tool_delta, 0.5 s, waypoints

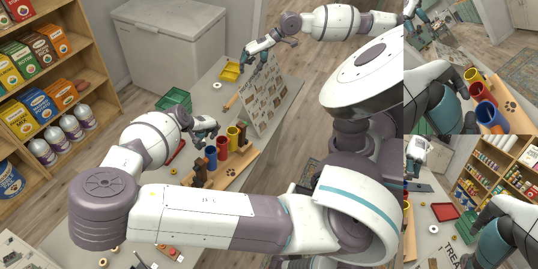R 175 751 1017, -20 98 -4, -97 -21 -10, 26, tips 21 26 153, 22 90 155, 9 54 93. L -25 849 686, 4 100 2, -68 4 -73, 14, tips 24 -34 133, 26 -83 135, 8 -55 93. Base. Camera 1907, -4 76 65, 100 6 0

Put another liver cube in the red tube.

Rt500500500i500500500m500500500 L500500500500500500499t500500500i501500499m500500500 B508472500
